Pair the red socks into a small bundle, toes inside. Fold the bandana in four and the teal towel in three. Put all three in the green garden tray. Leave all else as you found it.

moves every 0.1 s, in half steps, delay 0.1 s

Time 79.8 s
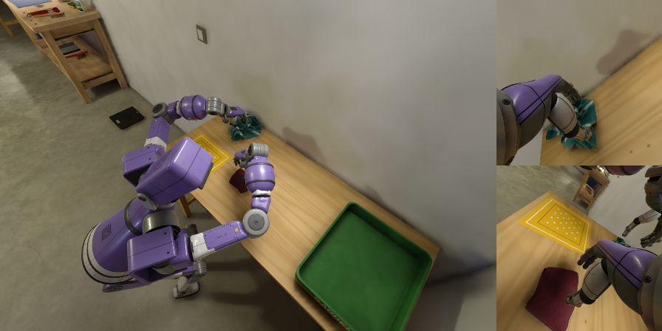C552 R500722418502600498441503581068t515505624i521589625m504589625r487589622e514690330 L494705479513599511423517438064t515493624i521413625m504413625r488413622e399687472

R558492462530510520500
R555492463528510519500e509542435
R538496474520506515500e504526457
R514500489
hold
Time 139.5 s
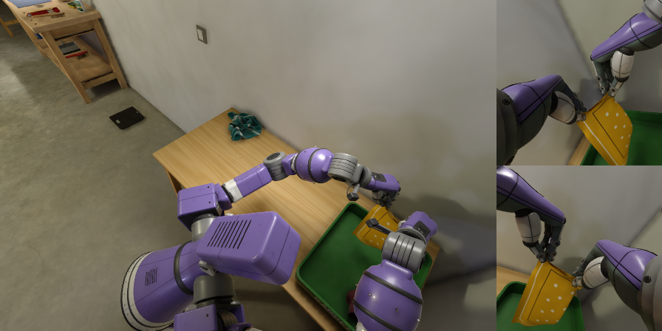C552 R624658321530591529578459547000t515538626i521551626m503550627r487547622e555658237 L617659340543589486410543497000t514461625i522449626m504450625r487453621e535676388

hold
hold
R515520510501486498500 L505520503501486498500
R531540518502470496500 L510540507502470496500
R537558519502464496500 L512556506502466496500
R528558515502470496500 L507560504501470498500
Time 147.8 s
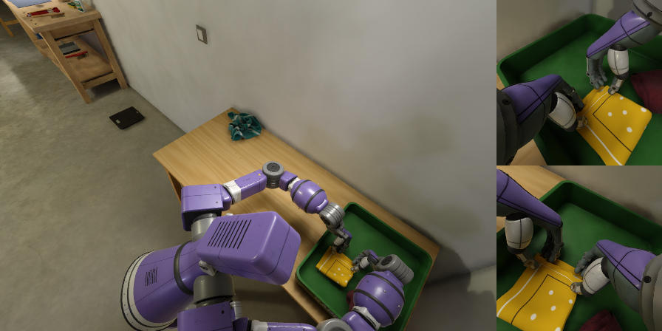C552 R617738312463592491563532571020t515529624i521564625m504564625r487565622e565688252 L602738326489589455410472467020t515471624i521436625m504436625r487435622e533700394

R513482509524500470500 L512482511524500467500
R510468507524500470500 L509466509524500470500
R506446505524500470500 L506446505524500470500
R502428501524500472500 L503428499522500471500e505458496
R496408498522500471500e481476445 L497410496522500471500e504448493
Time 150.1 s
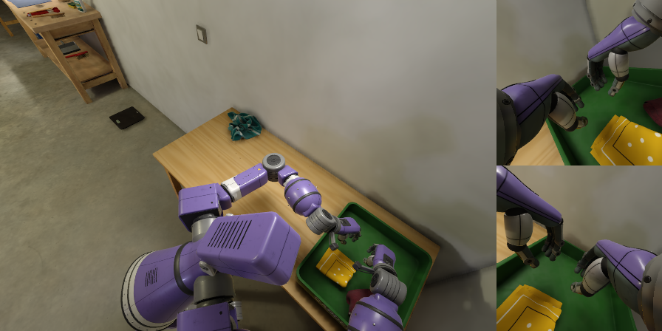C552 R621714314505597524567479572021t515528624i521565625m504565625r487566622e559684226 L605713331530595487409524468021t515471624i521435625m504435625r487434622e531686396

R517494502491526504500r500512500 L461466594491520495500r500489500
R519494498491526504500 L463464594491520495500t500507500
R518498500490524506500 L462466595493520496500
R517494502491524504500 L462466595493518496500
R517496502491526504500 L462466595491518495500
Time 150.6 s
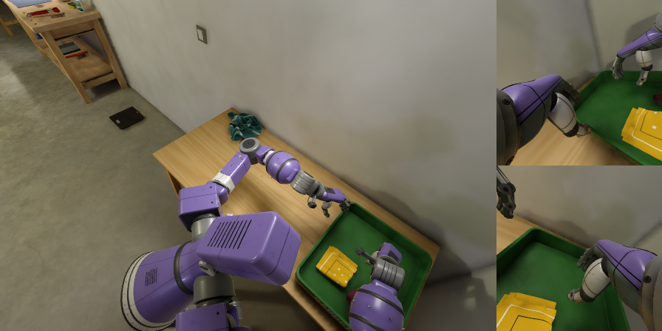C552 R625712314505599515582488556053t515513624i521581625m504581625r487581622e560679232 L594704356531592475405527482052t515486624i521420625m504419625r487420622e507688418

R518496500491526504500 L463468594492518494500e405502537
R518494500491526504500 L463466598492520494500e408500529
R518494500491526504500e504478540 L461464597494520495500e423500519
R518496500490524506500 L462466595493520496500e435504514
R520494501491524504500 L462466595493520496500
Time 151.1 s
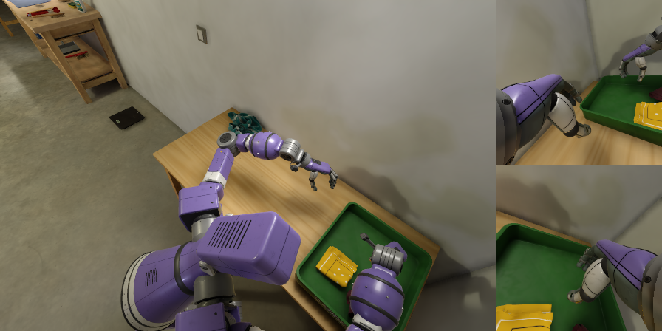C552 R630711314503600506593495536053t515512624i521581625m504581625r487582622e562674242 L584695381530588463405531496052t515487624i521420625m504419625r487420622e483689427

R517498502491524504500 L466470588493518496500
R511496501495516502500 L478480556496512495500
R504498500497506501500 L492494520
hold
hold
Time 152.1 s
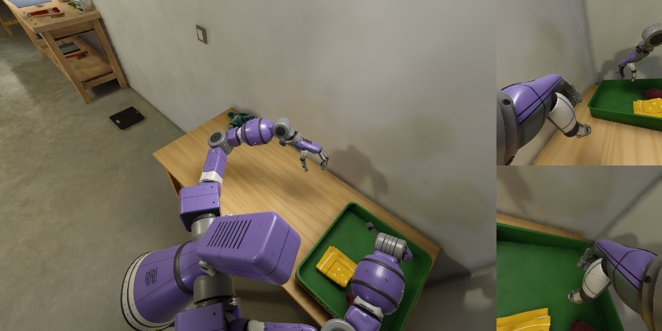C552 R633710315500600500598500521053t515512624i521581625m504581625r487582622e562671250 L577689398529585456406535506052t515487624i521420625m504419625r487420622e474689428

B493513509
B491517512
B489521514
B488525517
B486528519
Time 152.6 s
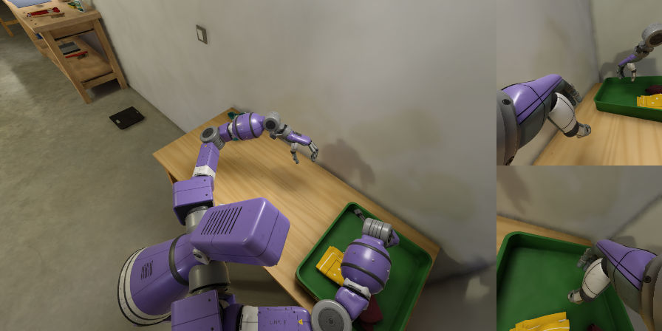C552 R626710329500600500597500525053t515512624i521581625m504581625r487582622e559671260 L567689410530585457406535502052t515487624i521420625m504419625r487420622e464689435

B484531521
B482533523
B481535525
B481537527
B481538527
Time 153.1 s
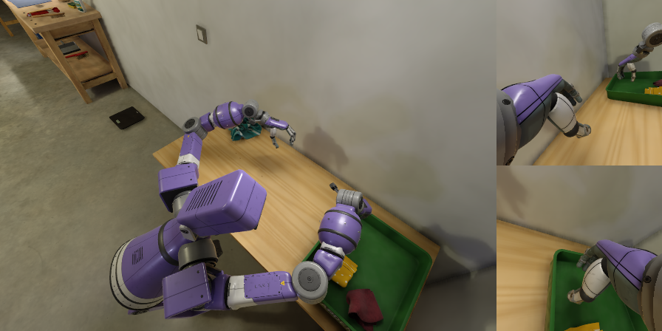C552 R611710358500600500594500533053t515512624i521581625m504581625r487582622e549671283 L544689434534585460406535494052t515487624i521420625m504419625r487420622e442689450

B480539527
B480538526
B480538526
B481537526
B481536525
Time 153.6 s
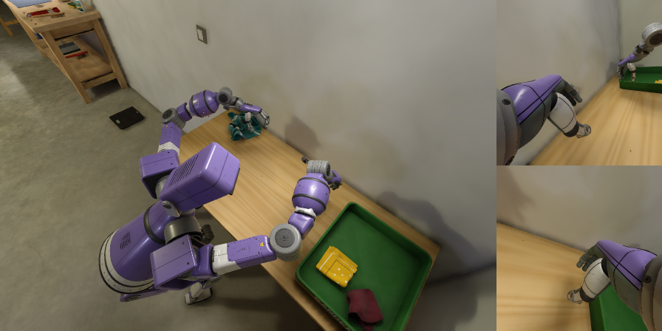C552 R589710391500600500591500542053t515512624i521581625m504581625r487582622e536671310 L516689459538585463407535485052t515487624i521420625m504419625r487420622e412689465

B482533524
B483531522
B485529521
B487526518
B489522516
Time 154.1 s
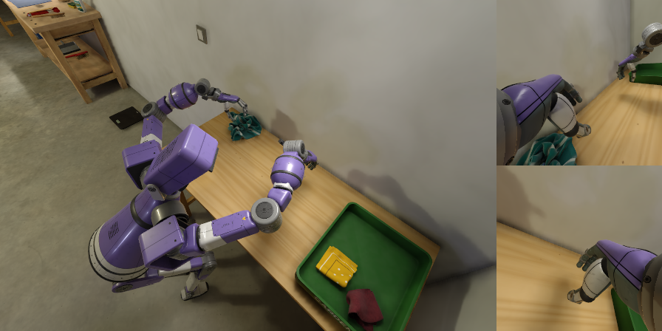C552 R569710416500600500587500549053t515512624i521581625m504581625r487582622e522671332 L490689479541585466409535478052t515487624i521420625m504419625r487420622e385689476

B491518512
B493514510
B495510507
B497505504
B499504502
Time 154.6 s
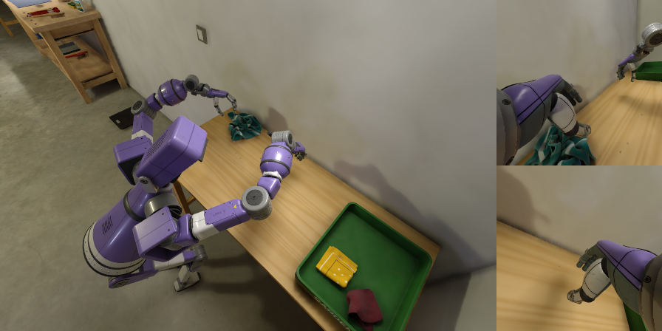C552 R559710428500600500585500553053t515512624i521581625m504581625r487582622e514671343 L478689487542585468410535474052t515487624i521420625m504419625r487420622e371689481

B500508505
B500516510
B499524516
B499530519
B499531520
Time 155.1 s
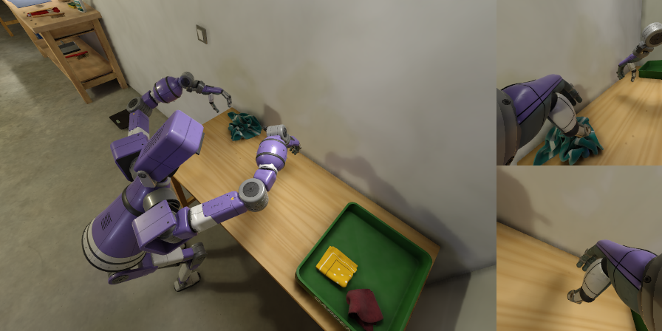C552 R552710439500600500583500556053t515512624i521581625m504581625r487582622e511671351 L469689496543585470411534471052t515487624i521420625m504419625r487420622e364689485

B499528518
B499524516
B499516511
B500508505
hold
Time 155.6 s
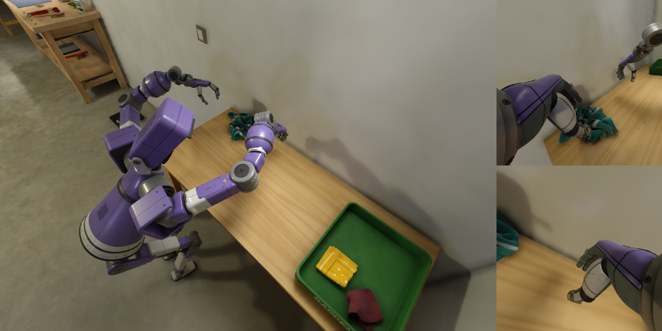C552 R540710459500600500580500560053t515512624i521581625m504581625r487582622e503671370 L454689510545585472413535466052t515487624i521420625m504419625r487420622e349689494

B500500500
B500501501
B500503502
B500505503
B499505504
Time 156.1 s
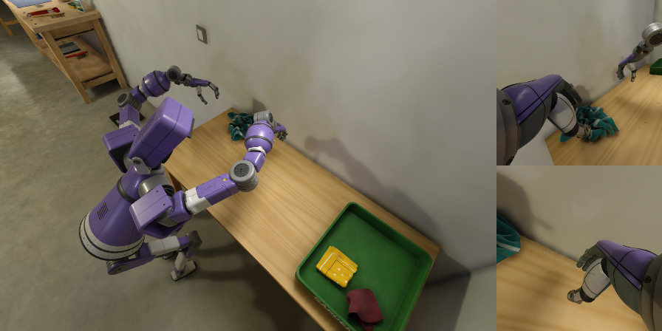C552 R539710459500600500580500560053t515512624i521581625m504581625r487582622e503671371 L453689511545585472413535466052t515487624i521420625m504419625r487420622e348689495

B499506504
B500507504
B500508505
B500508505
B500509506
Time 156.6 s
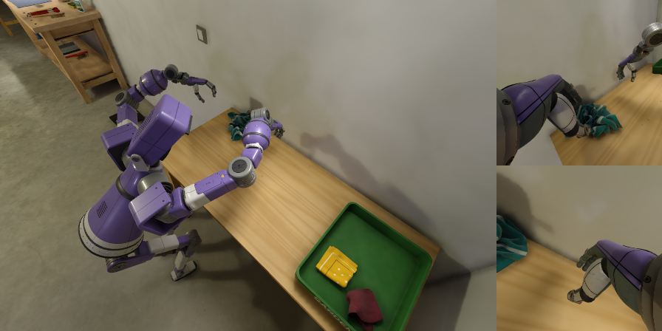C552 R536710465500600500579500562053t515512624i521581625m504581625r487582622e500671375 L449689515545585473413535464052t515487624i521420625m504419625r487420622e344689497

B500509506
B500510507
B499510507
B499511507
B500511507
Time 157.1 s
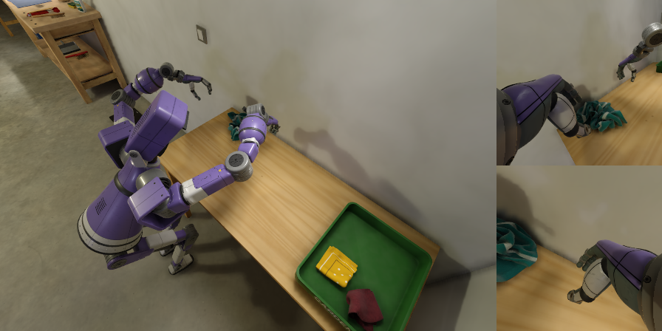C552 R530710472500600500577500564053t515512624i521581625m504581625r487582622e497671382 L442689520546585474414535462052t515487624i521420625m504419625r487420622e338689500

B500511507
B500511507
B500511507
B500511507
B499511507
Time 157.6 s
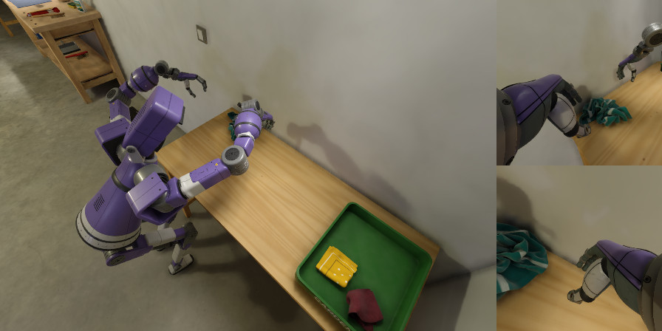C552 R524710480500600500576500566053t515512624i521581625m504581625r487582622e493671389 L435689526546585475415535460052t515487624i521420625m504419625r487420622e331689503

B499511507
B499511507
B500510507
B500509506
B500509506
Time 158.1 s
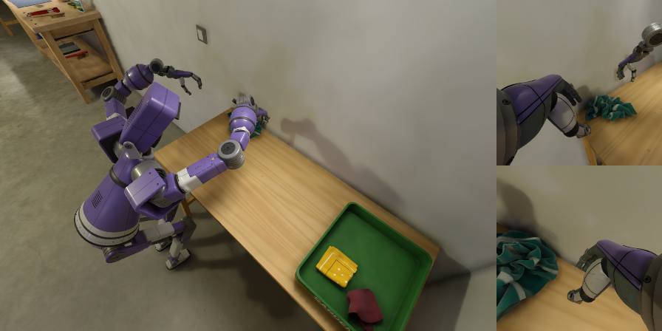C552 R518710488500600500574500567053t515512624i521581625m504581625r487582622e489671397 L427689532547585476416535458052t515487624i521420625m504419625r487420622e324689506

B500508505
B500508505
B500507505
B500506504
B500505503
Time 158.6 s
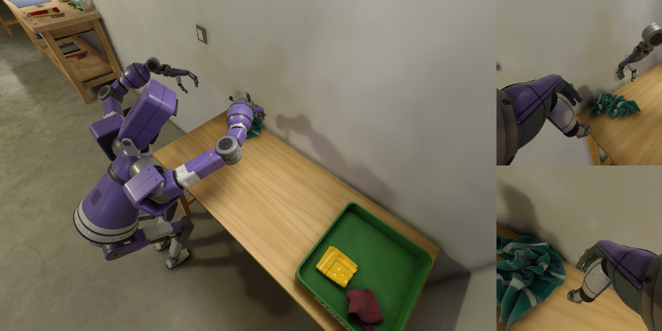C552 R513710494500600500573500569053t515512624i521581625m504581625r487582622e486671402 L422689536547585477417535457052t515487624i521420625m504419625r487420622e318689508

B500504502
B500503502
hold
B499501501
hold
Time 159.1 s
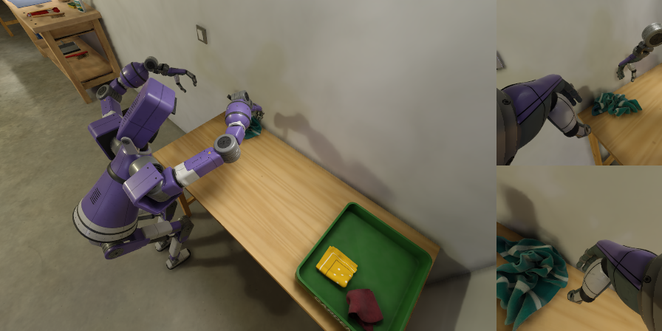C552 R511710496500600500572500569053t515512624i521581625m504581625r487582622e484671404 L419689537548585477417535456052t515487624i521420625m504419625r487420622e316689509

hold
hold
hold
hold
hold
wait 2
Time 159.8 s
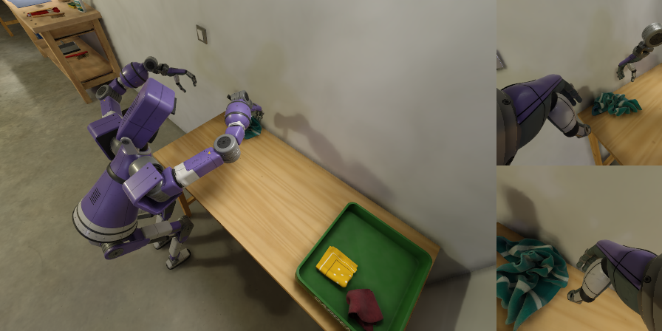C552 R511710496500600500572500569053t515512624i521581625m504581625r487582622e484671404 L419689537547585477417535456052t515487624i521420625m504419625r487420622e316689509

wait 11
R471502535504494497500t500501500i500499500m500499500r500499500
R440504568508488493500
R424506587509486491500
R428504584509486491500e461500559
R428506584511486492500
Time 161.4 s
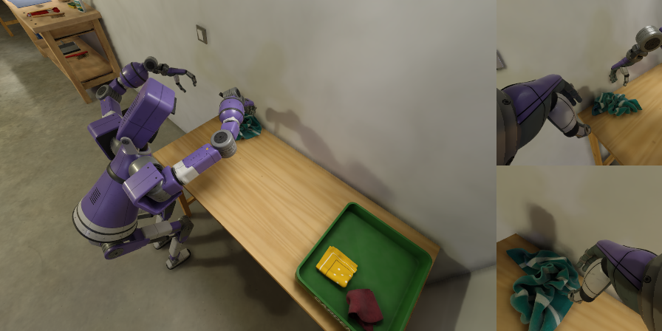C552 R499711510504600505566493575052t515513624i521580625m504580625r487581622e480673412 L419689537547585478417535456052t515487624i521420625m504419625r487420622e316689509

R428506582511486492500
R432514580508486493500
R438520581508488493500
R447538576507492495500
R456554568506494496500
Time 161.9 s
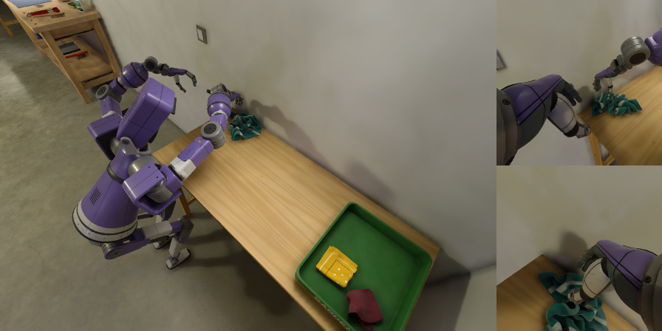C552 R482714531509599514556483581052t515513624i521580625m504580625r487581622e467676428 L419689537547585478417535456052t515487624i521420625m504419625r487420622e316689509

R472570555
R486578540
R493580526
R497572514
R502560505
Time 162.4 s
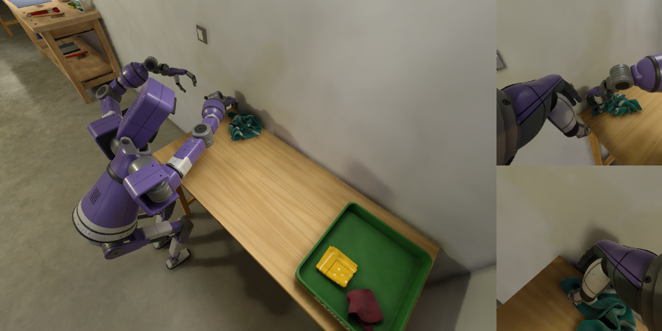C552 R476733542510598516555482582052t515513624i521580625m504580625r487581622e452689439 L419689537547585478417535456052t515487624i521420625m504419625r487420622e316689509

R502550501
R502528501
R500510500
R500502500
hold
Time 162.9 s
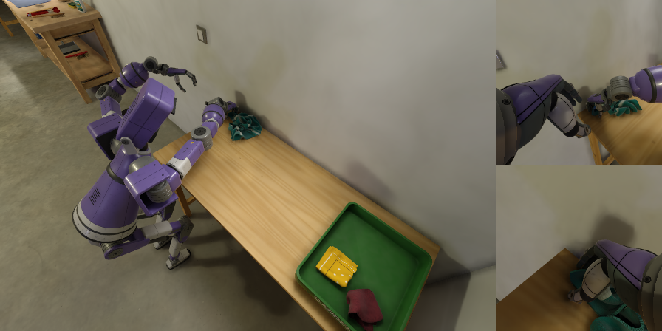C552 R476741543510598516555481582051t515514624i521580625m504580625r487581622e450694440 L419689537548585478417535456052t515487624i521420625m504419625r487420622e316689509

hold
R500504500t500502500i500497500m500497500r500497500
Rt500505500i500495500m500495500r500495500
Rr500495500
R502504501i500496500m500495500r500495500
Rt500504500i500496500m500495500r500495500
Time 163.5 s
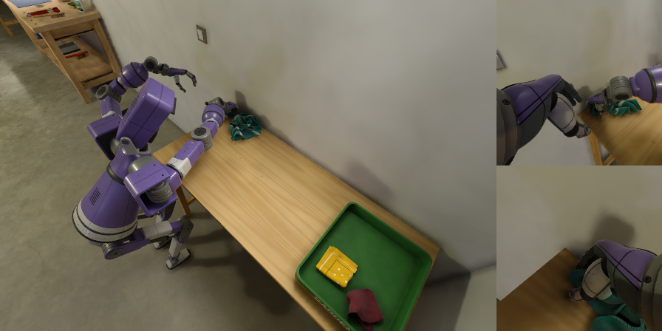C552 R476741543510598516555481582044t515517624i521576625m504576625r487576622e450694440 L419689537548585478417535456052t515487624i521420625m504419625r487420622e316689509

Rt500504500i500496500m500495500r500495500
R502504501t500504500i500496500m500495500r500494500
Rt500505500i500496500m500495500r500494500
Rt500505500i500496500m500495500r500494500
R502504501t500505500i500496500m500495500r500494500
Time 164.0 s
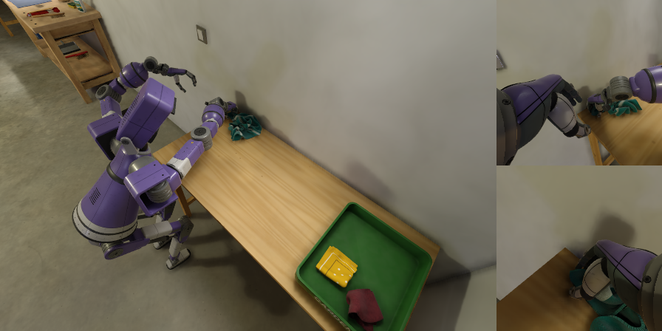C552 R476741543510598516555481582033t515521624i521570625m504568625r487568622e450695440 L419689537548585478417535456052t515487624i521420625m504419625r487420622e316689509

Rt500505500i500496500m500495500r500494500
R500506500t500505500i500496500m500495500r500494500
Rt500505500i500496500m500495500r500494500
Rt501506500i500496500m500495500r500494500
Rt501506500i500496500m500495500r500494500
